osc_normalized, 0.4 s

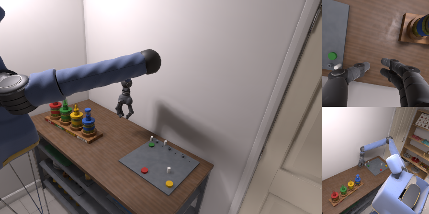R 754 -263 200, -1 4 -100, 1 100 4, 28, tips 0 -26 176, 15 24 178, -15 25 178. Base. Camera -346 -1066 951, 82 38 -44, 46 -88 10

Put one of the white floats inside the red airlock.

[0.217, -0.535, -0.177, -0.017, -0.004, 0.002, 0.63, 0.000, 0.000, 0.000, 0.000, 0.000, 0.000, 0.000, 0.000, 0.000, 0.000, 0.000, 0.000]
